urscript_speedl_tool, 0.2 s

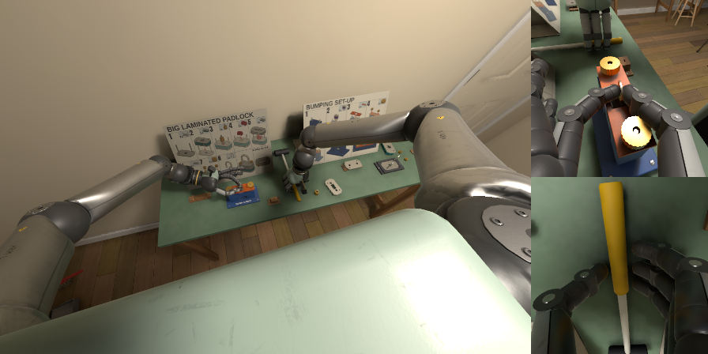R 135 731 398, -1 100 4, -97 0 -23, 26, tips 0 -22 144, 23 22 146, 0 22 146, -23 21 146. L -113 647 347, 94 34 -6, -8 4 -100, 0, tips 0 10 145, 23 -78 145, 0 -6 147, -23 -78 145. Base. Head -16 58. Camera 1600, 0 85 52, 100 0 0

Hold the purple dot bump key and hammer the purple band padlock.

speedl(in_tool([0.002, 0.000, 0.013, 0.00, 0.00, 0.00]), a=5) # right
rq_move(200) # right
set_thumb([0.000, -0.007, 0.006]) # right
set_index([0.000, 0.000, 0.000]) # right
set_middle([0.000, 0.002, 0.006]) # right
set_ring([0.000, 0.004, 0.005]) # right
speedl(in_tool([0.000, 0.000, 0.000, 0.00, 0.00, 0.00]), a=5) # left
rq_move(255) # left
set_thumb([0.000, 0.000, 0.000]) # left
set_index([0.000, 0.000, 0.000]) # left
set_middle([0.000, 0.000, 0.000]) # left
set_ring([0.000, 0.000, 0.000]) # left
set_base([0.000, 0.000, 0.00])
set_head([0.00, 0.00])
